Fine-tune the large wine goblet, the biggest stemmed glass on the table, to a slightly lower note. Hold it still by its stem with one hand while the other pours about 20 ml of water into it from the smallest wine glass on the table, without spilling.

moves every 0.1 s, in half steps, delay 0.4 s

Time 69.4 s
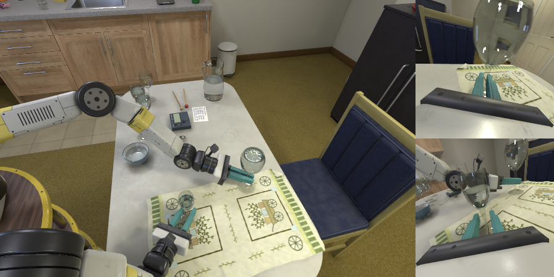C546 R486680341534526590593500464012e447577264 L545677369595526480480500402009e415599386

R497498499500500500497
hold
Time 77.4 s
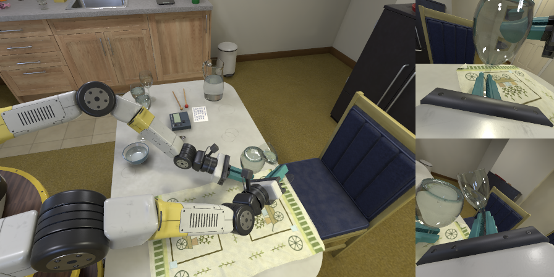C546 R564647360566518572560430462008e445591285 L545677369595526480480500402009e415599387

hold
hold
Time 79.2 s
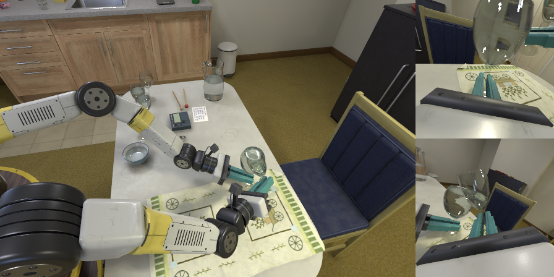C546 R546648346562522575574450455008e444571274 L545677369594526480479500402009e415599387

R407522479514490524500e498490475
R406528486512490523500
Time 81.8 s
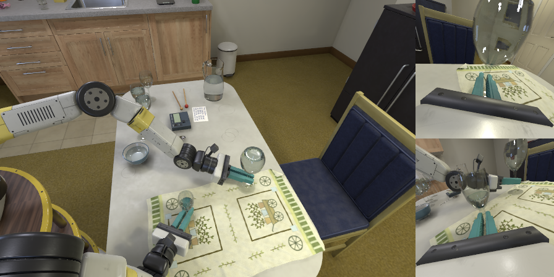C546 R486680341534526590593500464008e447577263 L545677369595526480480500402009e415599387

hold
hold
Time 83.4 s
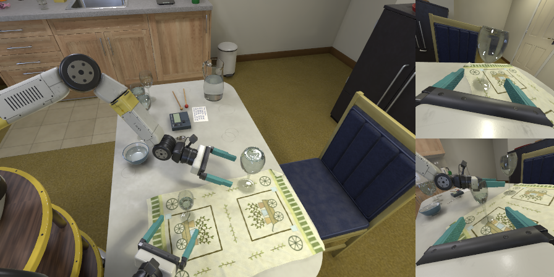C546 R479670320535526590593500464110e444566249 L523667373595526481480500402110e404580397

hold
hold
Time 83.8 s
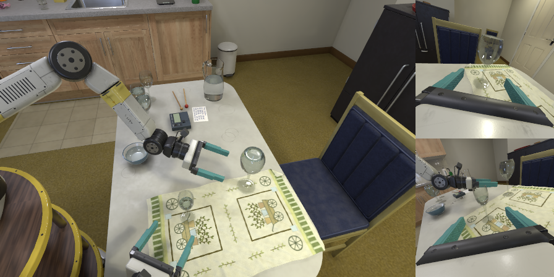C546 R477667316535526590593501464110e442562247 L519663374594526480480500402110e401575398

hold
hold
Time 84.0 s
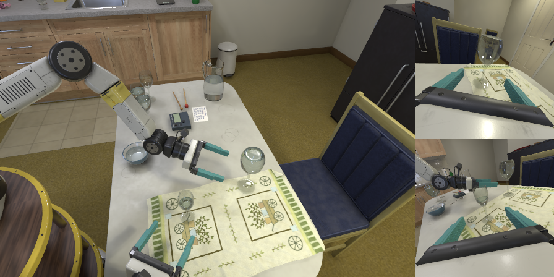C546 R477667316534526590593501464110e442562247 L519663374594526480480500402110e401575398

hold
hold
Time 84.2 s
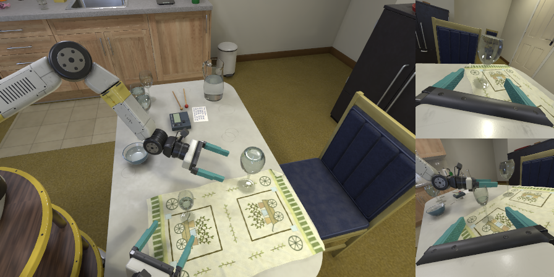C546 R477667316534526590593501464110e442562247 L519663374594526480480500402110e401575398

hold
hold
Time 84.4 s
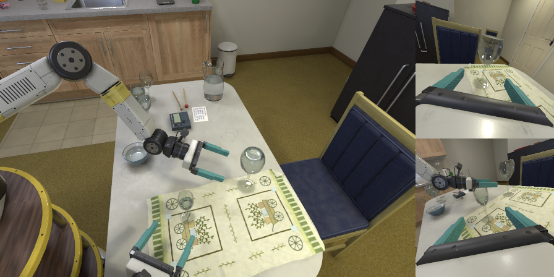C546 R477667316534526590593501464110e442562247 L519663374594526480480500402110e401575398

hold
hold
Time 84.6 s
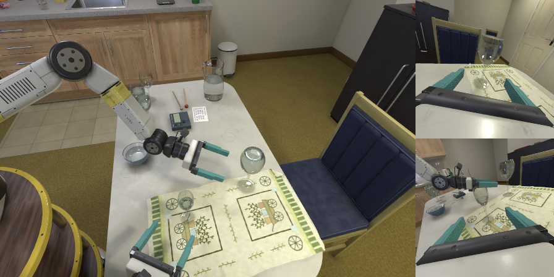C546 R477667316534526590593501464110e442562247 L519663374594526480480500402110e401575398

hold
hold
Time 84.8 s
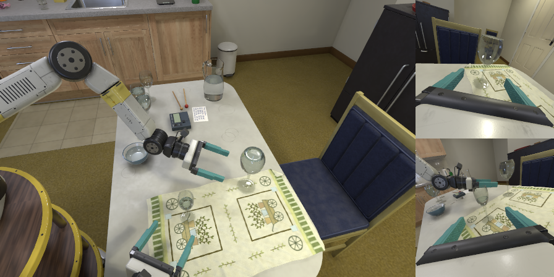C546 R477667316534526590593501464110e442562247 L519663374594526480480500402110e401575398

hold
hold
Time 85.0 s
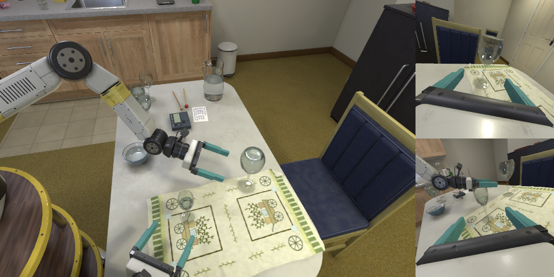C546 R477667316534526590593501464110e442562247 L519663374594526480480500402110e401575398

hold
hold
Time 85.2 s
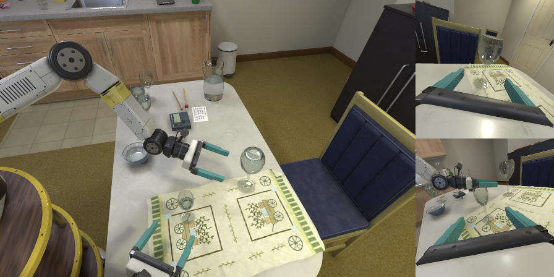C546 R477667316534526590593501464110e442562247 L519663374594526480480500402110e401575398

done
